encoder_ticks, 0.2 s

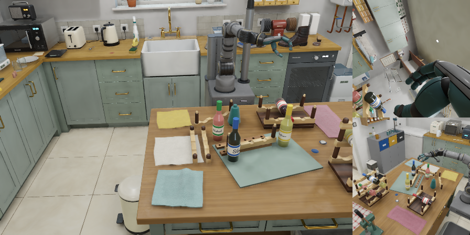R joints -2 3 4 86 -99 -48 81, 535 206 452, 58 49 -65, 22 67 71, 40, tips 13 13 104, 20 65 106, 5 66 105. Torso joints 579. Base. Camera 1899 -311 908, -86 -2 -51, 0 100 -4
2027,2077,2091,3023,923,1500,2967,40,13,13,104,20,65,106,5,66,105,579,0,0,2048

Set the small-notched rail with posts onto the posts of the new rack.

2051,2002,2068,3111,1091,1810,2705,40,13,13,104,20,65,106,5,66,105,579,0,0,2048
